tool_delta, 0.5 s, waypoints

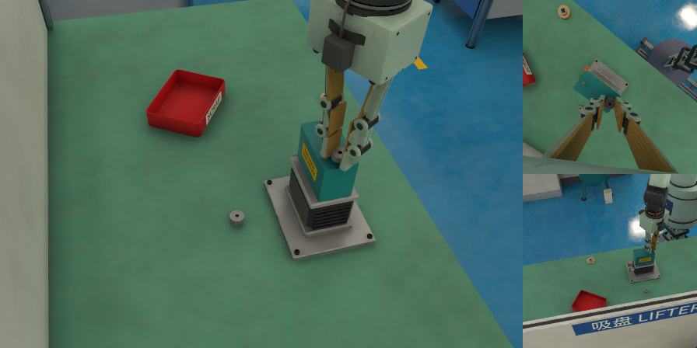R 137 529 556, 0 100 0, 71 0 -70, 24. Base. Camera 732, 3 73 68, 100 -3 0

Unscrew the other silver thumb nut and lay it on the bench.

R499500500500501408494 B500500500
